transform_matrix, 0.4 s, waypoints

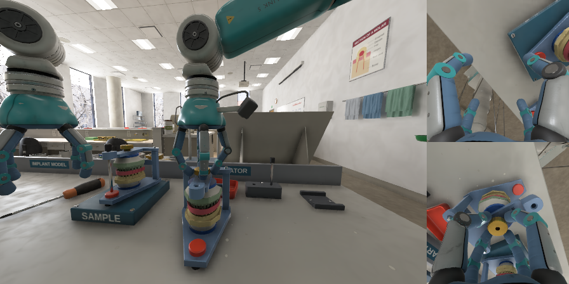R 430 -4 128, 0 1 -100, -8 100 1, 30, tips 0 -22 123, 22 0 123, 0 22 123, -21 0 124. L 425 257 129, 0 -1 -100, 100 3 0, 96, tips 0 55 123, 54 0 123, 0 -54 123, -55 0 123. Base. Camera 169 -6 207, 99 -7 -11, -7 -100 0
right matrix: -0.997 -0.082 -0.004 0.430 -0.082 0.997 0.006 -0.004 0.003 0.007 -1.000 0.128; gripper: 0.030; thumb: 0.000 -0.022 0.123; index: 0.022 0.000 0.123; middle: 0.000 0.022 0.123; ring: -0.021 0.000 0.124
left matrix: -0.030 1.000 0.003 0.425 1.000 0.030 -0.008 0.257 -0.008 0.003 -1.000 0.129; gripper: 0.096; thumb: 0.000 0.055 0.123; index: 0.054 0.000 0.123; middle: 0.000 -0.054 0.123; ring: -0.055 0.000 0.123
base: 0.000 0.000 0.000

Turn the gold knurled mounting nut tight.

right matrix: -0.997 -0.082 -0.003 0.430 -0.082 0.997 0.007 -0.004 0.002 0.007 -1.000 0.128; gripper: 0.039; thumb: 0.000 -0.026 0.123; index: 0.026 0.000 0.123; middle: 0.000 0.026 0.123; ring: -0.027 0.000 0.124
left matrix: -0.030 1.000 0.004 0.425 1.000 0.030 -0.008 0.257 -0.008 0.003 -1.000 0.129; index: 0.055 0.000 0.123; middle: 0.000 -0.055 0.123; ring: -0.056 0.000 0.123
